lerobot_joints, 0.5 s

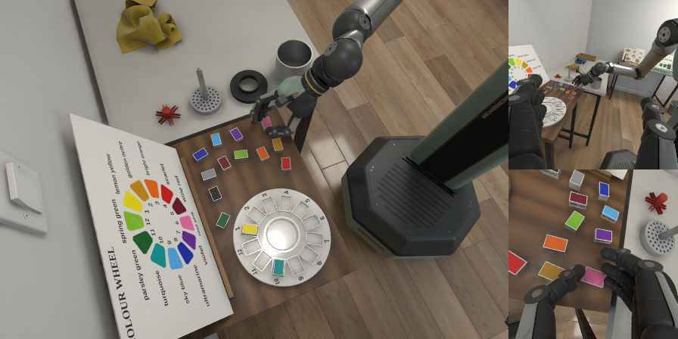R joints -20 31 11 122 -21 -69 125, 478 -444 42, 55 -33 -76, -13 -94 31, 21, tips 0 -20 144, 23 19 146, 0 19 146, -23 21 147. L joints 61 52 -60 92 -48 59 142, 515 86 327, -24 -97 -7, -97 23 10, 126, tips 0 76 145, 23 -74 147, 0 -74 147, -23 -74 147. Torso joints 759. Camera 788 -184 748, -27 -26 -93, -69 72 0
{"right_j1.pos": -20.4, "right_j2.pos": 31.3, "right_j3.pos": 10.8, "right_j4.pos": 121.7, "right_j5.pos": -21.4, "right_j6.pos": -68.8, "right_j7.pos": 124.8, "right_grip.pos": 17, "right_thumb_x.pos": 0.0, "right_thumb_y.pos": -20.1, "right_thumb_z.pos": 144.3, "right_index_x.pos": 23.0, "right_index_y.pos": 18.8, "right_index_z.pos": 146.3, "right_middle_x.pos": 0.0, "right_middle_y.pos": 18.8, "right_middle_z.pos": 146.3, "right_ring_x.pos": -23.0, "right_ring_y.pos": 20.8, "right_ring_z.pos": 146.5, "left_j1.pos": 60.7, "left_j2.pos": 52.3, "left_j3.pos": -60.3, "left_j4.pos": 92.3, "left_j5.pos": -47.8, "left_j6.pos": 59.1, "left_j7.pos": 141.5, "left_grip.pos": 100, "left_thumb_x.pos": 0.0, "left_thumb_y.pos": 75.8, "left_thumb_z.pos": 144.9, "left_index_x.pos": 23.0, "left_index_y.pos": -74.1, "left_index_z.pos": 146.5, "left_middle_x.pos": 0.0, "left_middle_y.pos": -74.1, "left_middle_z.pos": 146.5, "left_ring_x.pos": -23.0, "left_ring_y.pos": -74.1, "left_ring_z.pos": 146.5, "t1.pos": 759.1}

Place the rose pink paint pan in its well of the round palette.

{"right_j1.pos": -14.8, "right_j2.pos": 24.8, "right_j3.pos": 19.0, "right_j4.pos": 122.5, "right_j5.pos": -50.6, "right_j6.pos": -61.7, "right_j7.pos": 126.0, "right_grip.pos": 15, "right_thumb_x.pos": 0.0, "right_thumb_y.pos": -19.0, "right_thumb_z.pos": 143.9, "right_index_x.pos": 23.0, "right_index_y.pos": 18.7, "right_index_z.pos": 146.4, "right_middle_x.pos": 0.0, "right_middle_y.pos": 18.7, "right_middle_z.pos": 146.4, "right_ring_x.pos": -23.0, "right_ring_y.pos": 18.5, "right_ring_z.pos": 146.1, "left_j1.pos": 60.6, "left_j2.pos": 52.3, "left_j3.pos": -60.4, "left_j4.pos": 92.3, "left_j5.pos": -47.8, "left_j6.pos": 59.1, "left_j7.pos": 141.4, "left_grip.pos": 100, "left_thumb_x.pos": 0.0, "left_thumb_y.pos": 75.8, "left_thumb_z.pos": 144.9, "left_index_x.pos": 23.0, "left_index_y.pos": -74.1, "left_index_z.pos": 146.5, "left_middle_x.pos": 0.0, "left_middle_y.pos": -74.1, "left_middle_z.pos": 146.5, "left_ring_x.pos": -23.0, "left_ring_y.pos": -74.1, "left_ring_z.pos": 146.5, "t1.pos": 759.8}
